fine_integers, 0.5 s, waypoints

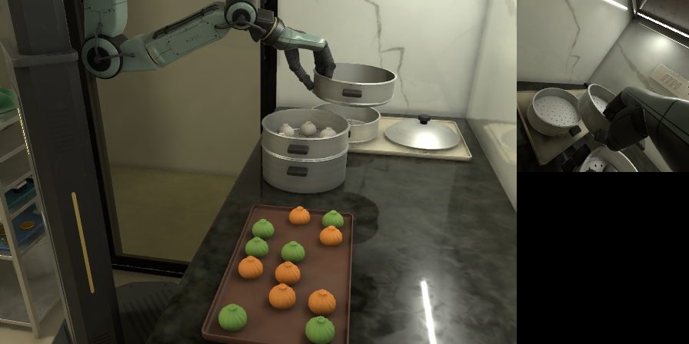R 472 -202 1017, 29 -7 -95, 92 -26 30, 0, tips 20 47 149, 28 68 150, 5 63 149, -16 66 146. Base. Camera -247 -1131 1336, 46 77 -44, 86 -52 0
47191,-20168,101671,23017,17482,2793,0,2026,4670,14870,2754,6761,15033,512,6321,14915,-1569,6636,14572,0,0,0

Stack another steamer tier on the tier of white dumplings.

36764,-23336,102924,23218,17231,2559,0,2128,7369,13770,2651,4962,14331,538,5832,14683,-1510,6060,14320,3,2,-4
